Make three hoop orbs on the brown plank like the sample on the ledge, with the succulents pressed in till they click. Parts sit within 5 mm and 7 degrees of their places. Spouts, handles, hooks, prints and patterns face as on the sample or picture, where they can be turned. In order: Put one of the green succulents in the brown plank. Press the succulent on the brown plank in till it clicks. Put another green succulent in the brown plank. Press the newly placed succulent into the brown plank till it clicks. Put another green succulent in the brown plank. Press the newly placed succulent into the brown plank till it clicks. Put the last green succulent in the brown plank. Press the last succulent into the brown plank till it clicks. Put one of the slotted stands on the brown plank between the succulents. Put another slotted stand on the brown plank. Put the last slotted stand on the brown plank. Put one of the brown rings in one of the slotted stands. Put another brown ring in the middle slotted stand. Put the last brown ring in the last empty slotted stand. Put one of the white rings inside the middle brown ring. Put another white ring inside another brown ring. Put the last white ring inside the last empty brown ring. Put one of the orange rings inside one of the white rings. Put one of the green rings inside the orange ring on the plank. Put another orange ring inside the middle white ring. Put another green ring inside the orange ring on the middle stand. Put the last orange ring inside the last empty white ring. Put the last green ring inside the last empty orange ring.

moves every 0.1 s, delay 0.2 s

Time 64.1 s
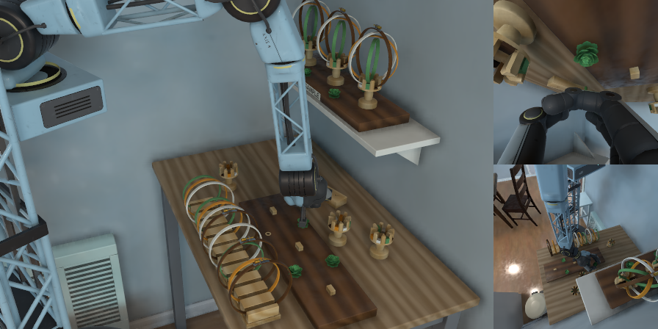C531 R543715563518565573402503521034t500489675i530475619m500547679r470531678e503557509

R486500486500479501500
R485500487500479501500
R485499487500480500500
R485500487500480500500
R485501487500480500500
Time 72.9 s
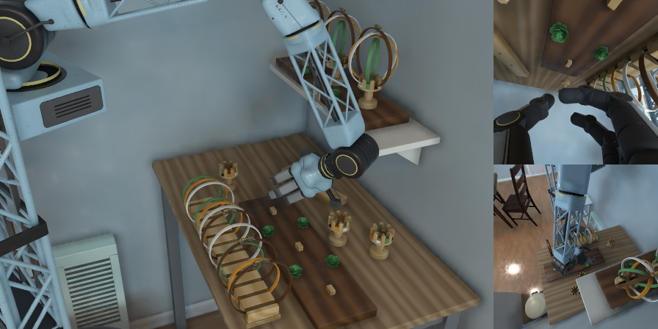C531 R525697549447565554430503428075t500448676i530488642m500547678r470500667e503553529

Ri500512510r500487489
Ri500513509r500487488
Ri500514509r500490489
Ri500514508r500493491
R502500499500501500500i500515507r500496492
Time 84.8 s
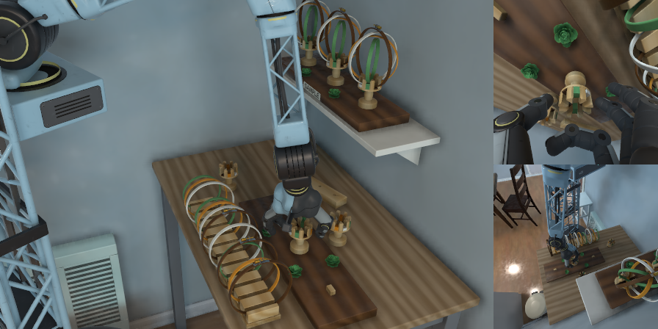C531 R533712524512593535408497538076t500447676i530566678m500547678r470475619e498537520

R501477497500503500500
R506483503500508500500
R510489508500512500500
R515495513500516500500
R517498515499518500500
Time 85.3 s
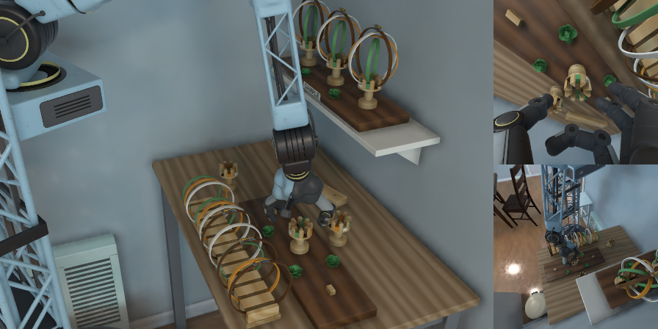C531 R535701524514593534411497545076t500447676i530566678m500547678r470475619e494528522

R519500517499519499500e499498508
R520501517499520499500
R520502515499520499500
R520504516499520499500
R520505516499519498500
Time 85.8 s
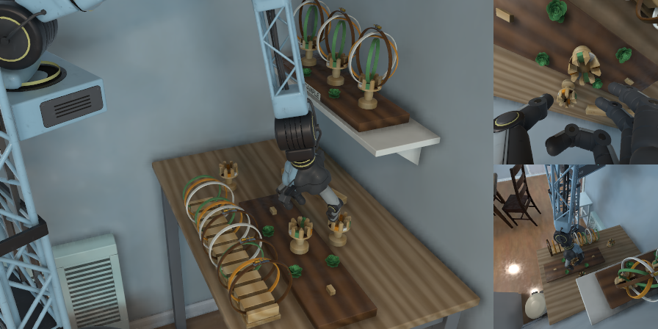C531 R544701531525593527430498571076t500447676i530566678m500547678r470475619e493526526

R520506516499519498500
R520507514499517499500
R518510512499515500500
R513511508500510500500
R508511505500505499500
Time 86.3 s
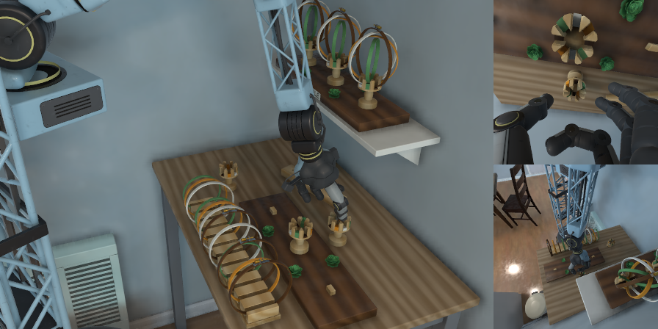C531 R554704538533593516456500590076t500447676i530566678m500547678r470475619e494529537

R504506502
hold
hold
hold
hold
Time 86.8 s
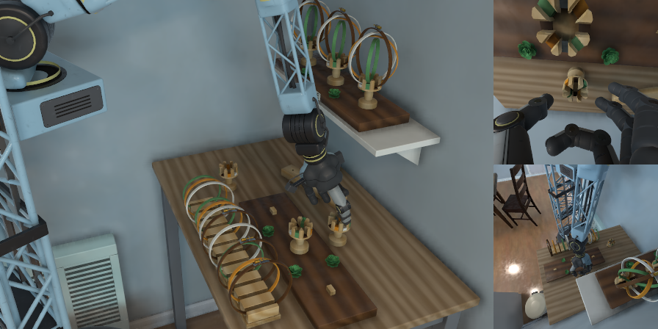C531 R558707540535593513463501593076t500447676i530566678m500547678r470475619e495534542

R501504501
R502509501
R504515502500500501500
R506517503
R505517502
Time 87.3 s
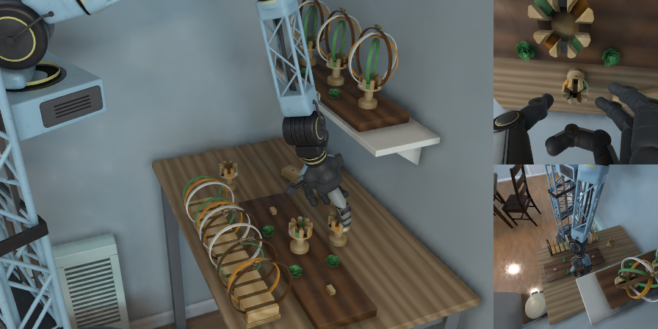C531 R558710540535593513462501593076t500447676i530566678m500547678r470475619e496536543

R504516502
R504514502
R503514501
R504512501
R502510501
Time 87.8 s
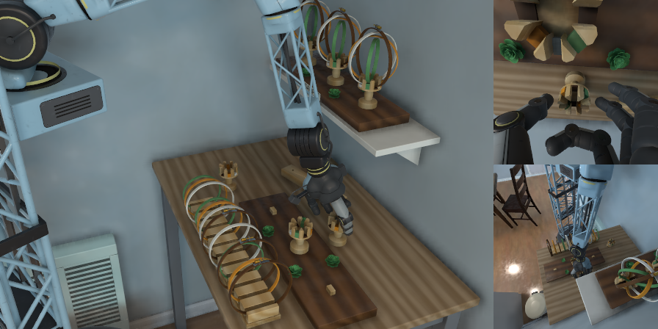C531 R560718542534593513462500593076t500447676i530566678m500547678r470475619e499544542

R502505501
hold
hold
hold
Rt500510500m500493500
hold
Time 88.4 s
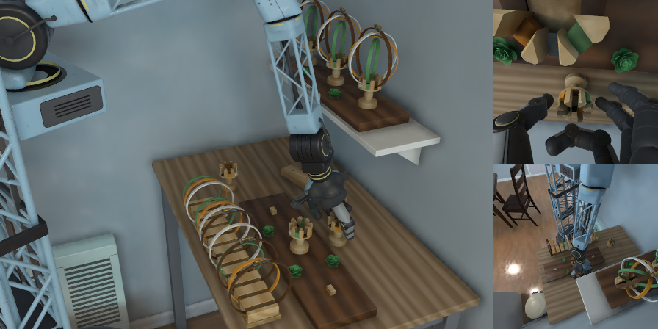C531 R561722542534593513462501593076t500447676i530566678m500547678r470475619e500548543

Rm500493500
Rm500493500
Rm500493500
Rt500502500m500494500
Rt500503500m500494501
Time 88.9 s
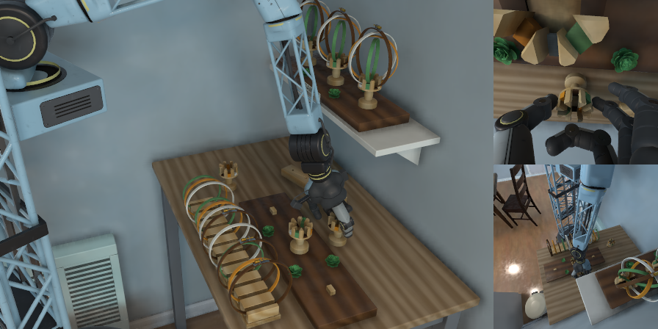C531 R561721542534593513462501593059t500456676i530566678m500538678r470475619e500548543

Rt500505499m500494500
Rt500506499m500494500
Rt500507499
Rt500508499
Rt500509499
hold
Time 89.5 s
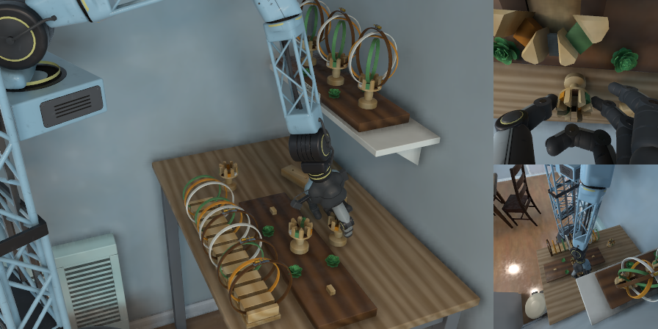C531 R561721542534593513462501593057t500457676i530566678m500537680r470475619e500548543

R499499501
R500497501
R500492500
R500487499
R500485499
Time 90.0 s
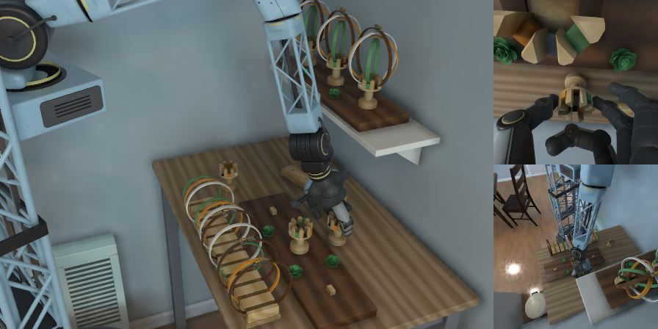C531 R561721542534593513462501593057t500459676i530566678m500539680r470475619e500547543

R500488500
R500493500
R500497500
hold
hold
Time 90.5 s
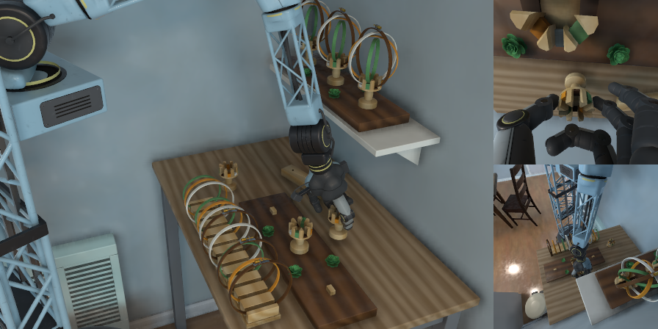C531 R561715542534593513462501593057t500459676i530566678m500539680r470475619e498542541

R500498498500502500500
R500496496500504500500
R500493493501508500500
R499491489500511499500
R499489485500515499500
R498487484500518500500
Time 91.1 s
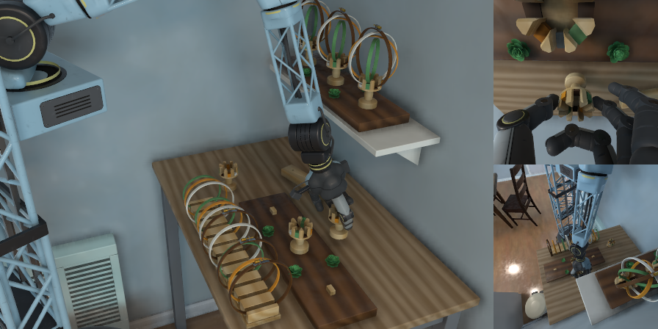C531 R561714540535593511470500595057t500459676i530566678m500539680r470475619e498541542

R498486481500519500500
R497487480500519500500
R495490480500519500500
R495490480500519500500
R495491479500519500500
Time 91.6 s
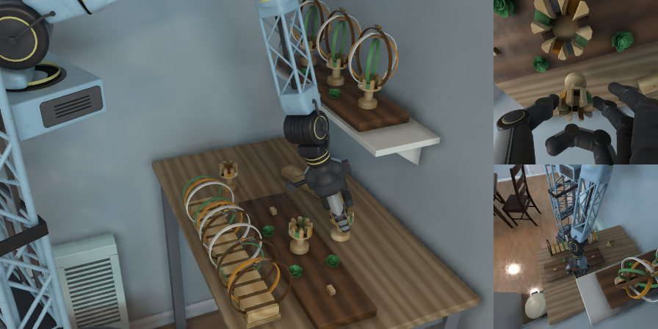C531 R560708530538593500501500600057t500459676i530566678m500539680r470475619e495536547

R495493479500519500500
R494495479500520500500
R494496477499520500500
R494497476500519500500
R494499476500519500500
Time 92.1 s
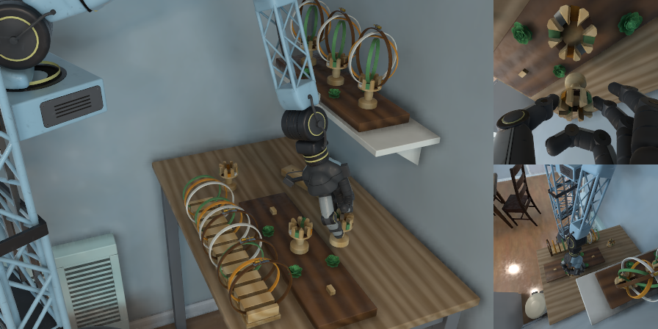C531 R558704519536593488534499594057t500459676i530566678m500539680r470475619e493533550

R494500475500519500500
R494500476500519500500
R494500475500519500500
R493500474500519500500
R493500474500519500500
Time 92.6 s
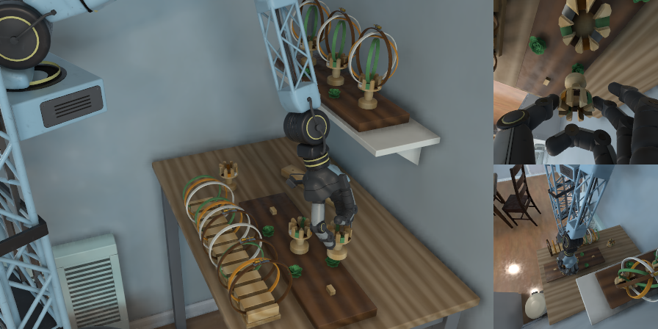C531 R555703507530593477563499577057t500459676i530566678m500539680r470475619e493534550

R494500475500519500500
R494500474500519500500
R494501474500519500500
R495503477500517500500
R495506482500514500500
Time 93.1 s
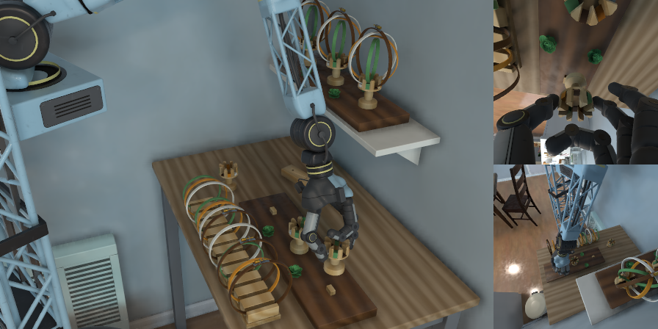C531 R552704493521593469585498552057t500459676i530566678m500539680r470475619e495536547

R496508488500509500500
R498508493500505500500
R499505497
R500502499
hold
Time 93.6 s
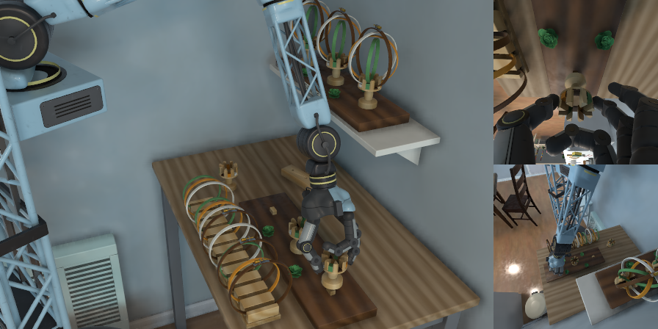C531 R550707486515593466593498536057t500459676i530566678m500539680r470475619e497540544

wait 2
R499504501500499500500
R499508501
R499510500500499500500
R500508500
R499507500
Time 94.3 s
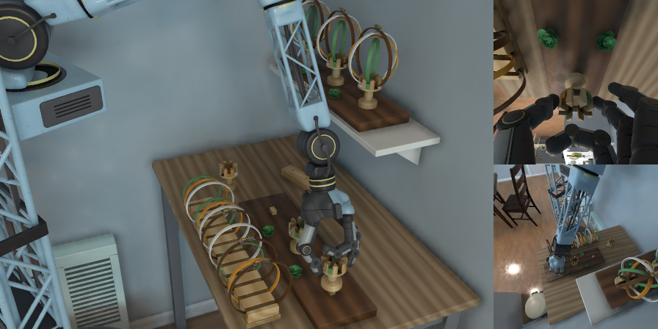C531 R549709486515593466593498536057t500459676i530566678m500539680r470475619e498542544

R499507501
R500508500
R500507500
R500504500
hold
